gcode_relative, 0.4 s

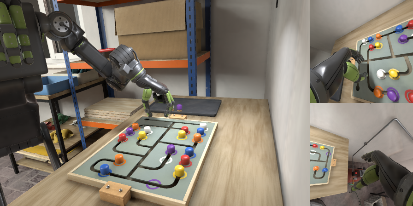R 511 10 312, 0 0 -100, 100 0 0, 96, tips 15 -12 123, 21 106 124, 4 106 125, -13 107 122, -28 104 102. L 404 387 69, -1 -1 -100, -63 -78 1, 39, tips 15 -20 124, 24 -74 125, 6 -74 125, -10 -40 66, -21 -39 59. Base. Camera 945 -40 329, -75 58 -31, 63 77 -8

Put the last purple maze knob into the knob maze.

T2 G91 G1 X-34.0 Y84.2 Z0.0 A-0.1 B0.1 C7.6 S38.8
